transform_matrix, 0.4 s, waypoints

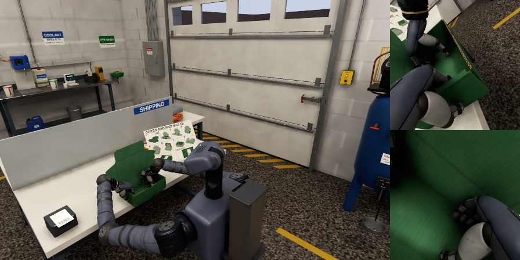R 668 -70 817, 1 0 -100, 100 7 1, 60, tips 15 9 124, 21 84 125, 4 84 125, -13 85 121, -27 86 109. L 626 98 829, 1 -8 -100, -5 100 -8, 3, tips 16 -38 122, 23 -56 124, 5 -57 124, -12 -58 120, -28 -59 109. Base. Camera -471 621 1739, 65 -65 -38, -71 -70 -2
right matrix: -0.067 0.998 0.005 0.668 0.998 0.067 0.004 -0.070 0.004 0.005 -1.000 0.817; gripper: 0.060; thumb: 0.015 0.009 0.124; index: 0.021 0.084 0.125; middle: 0.004 0.084 0.125; ring: -0.013 0.085 0.121; little: -0.027 0.086 0.109
left matrix: -0.999 -0.054 0.007 0.626 -0.055 0.996 -0.077 0.098 -0.002 -0.078 -0.997 0.829; gripper: 0.003; thumb: 0.016 -0.038 0.122; index: 0.023 -0.056 0.124; middle: 0.005 -0.057 0.124; ring: -0.012 -0.058 0.120; little: -0.028 -0.059 0.109
base: 0.000 0.000 0.000

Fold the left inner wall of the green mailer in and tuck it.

right matrix: -0.064 0.998 -0.004 0.667 0.998 0.064 0.002 -0.071 0.002 -0.004 -1.000 0.805; gripper: 0.063; thumb: 0.017 0.007 0.125; middle: 0.004 0.088 0.127; ring: -0.013 0.084 0.121
left matrix: -0.998 -0.055 -0.002 0.627 -0.055 0.998 -0.029 0.096 0.003 -0.028 -1.000 0.821; gripper: 0.000; thumb: 0.020 -0.072 0.104; index: 0.020 -0.038 0.116; middle: 0.005 -0.050 0.121; little: -0.028 -0.059 0.108
